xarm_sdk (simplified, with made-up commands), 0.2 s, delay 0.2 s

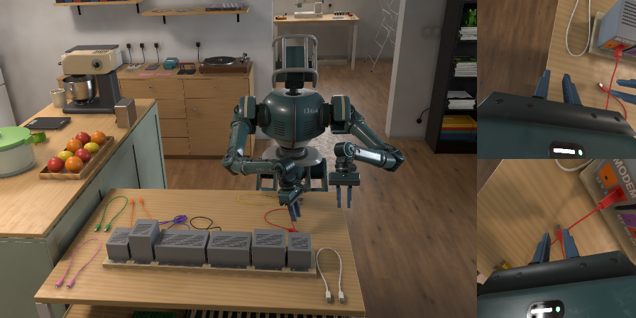R 562 0 80, 9 22 -97, 89 -46 -2, 25. L 555 177 129, 54 -2 -84, -3 -100 0, 25. Base. Camera 1986 -63 1020, -89 -9 -44, -9 100 -4
right.set_servo_cartesian([561.6, 0.1, 79.9, -178.8, -13.8, 62.6])
right.set_gripper_position(191)
left.set_servo_cartesian([555.1, 177.5, 128.7, 179.9, -32.9, -1.6])
left.set_gripper_position(191)
base.move(0.0, 0.0, 0.0)

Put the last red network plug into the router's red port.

right.set_servo_cartesian([570.1, 11.9, 42.3, -178.5, -0.9, 59.8])
left.set_servo_cartesian([554.6, 177.7, 128.5, 179.9, -32.9, -1.6])
base.move(0.0, -0.2, 0.0)
